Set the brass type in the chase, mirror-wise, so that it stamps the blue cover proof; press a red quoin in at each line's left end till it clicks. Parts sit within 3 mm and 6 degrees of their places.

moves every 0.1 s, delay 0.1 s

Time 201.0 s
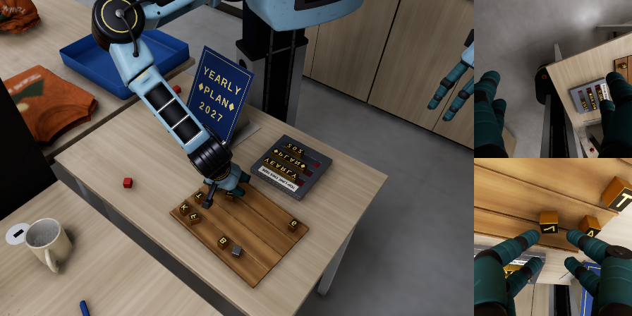C549 R493694399517590539408500539028t519478631i519522631m481522631r481478631e441592415 L608619393500600500412500452112t519566631i519434631m481434631r481566631e642581460

R506503505499497500500
R506507505
R504511504
R502512502
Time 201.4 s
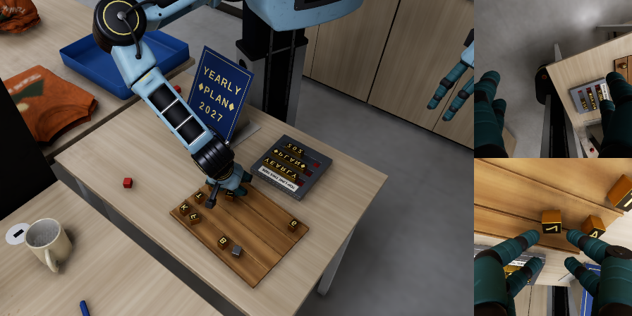C549 R494696400516591539407500537028t519478631i519522631m481522631r481478631e443593413 L608619393500600500412500452112t519566631i519434631m481434631r481566631e642581460

R501512502t500504500i500495500m500495500r500505500
hold
R500504501t500504500i500495500r500505500
Rt500504500i500495500m500496500r500505500
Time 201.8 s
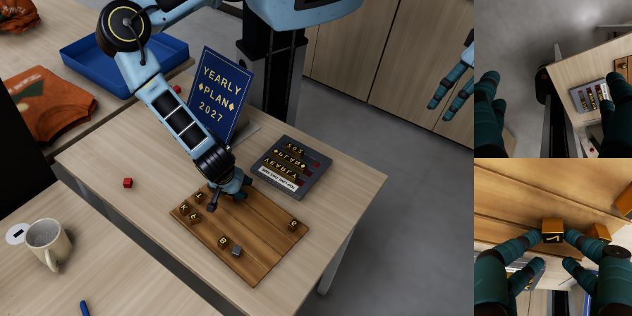C549 R494699400516591539407500537021t519481631i519518631m481518631r481483631e444594412 L608619393500600500412500452112t519566631i519434631m481434631r481566631e642581460

Rt500504500i500498500m500496500
Rt500503499i500494498m500495499r500505498
Rt500508497i500485494m500488495r500512495
Rt500513494i500477489m500482491r500519490
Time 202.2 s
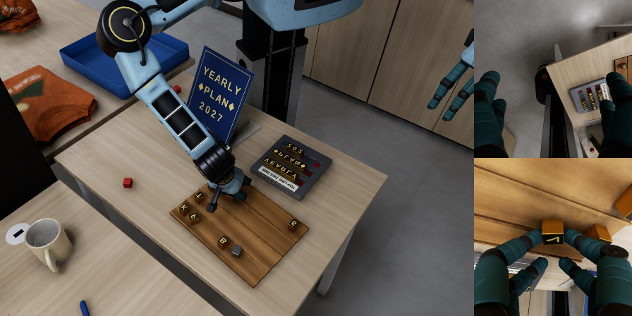C549 R494700400516591539407500537018t519483631i519517631m481512630r481488630e444594412 L608619393500600500412500452112t519566631i519434631m481434631r481566631e642581460

R500498501t500513494m500483491r500517491
R501491501t500515495i500477490m500487494r500513494
R502483502500499500500t500514495
R507478506500495501500
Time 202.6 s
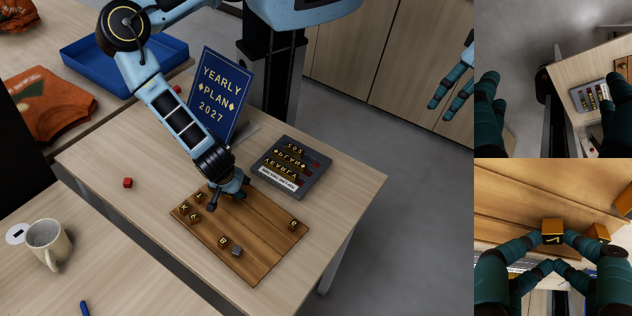C549 R494698400516591539407500537016t519484630i519516631m481506627r481495627e443593413 L608619393500600500412500452112t519566631i519434631m481434631r481566631e642581460

R516477511500489502500
R533481522501477503500e518500480
R550486532501465504500t500513495m500490495r500511495e538505463
R561491540501457506500i500479491r500510495e559508450
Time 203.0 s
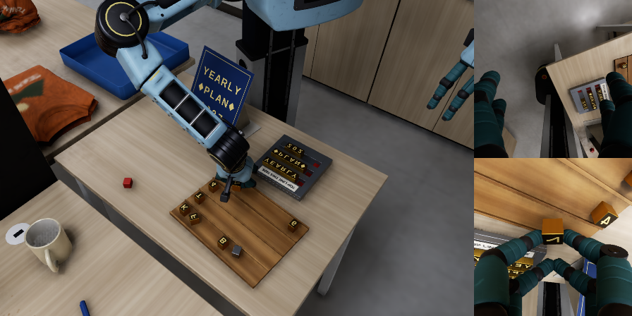C549 R503691406505591542401497516016t519484630i519516631m481506628r481495628e447593409 L608619393500600500412500452112t519566631i519434631m481434631r481566631e642581460

R566495544500453506500t500512495m500491495e577511447
R568498545499451506500r500509495
R568499546498451505500t500512496i500480492m500491496
R568500545497452505500
